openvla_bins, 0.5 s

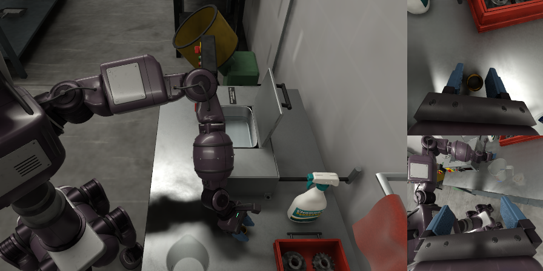R -322 219 428, 54 -6 84, 40 89 -20, 94. L 139 317 953, 59 71 39, -43 68 -59, 46. Camera 962, 3 -64 -77

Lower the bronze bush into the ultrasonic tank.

128 128 128 128 128 128 255 128 127 128 128 128 128 0
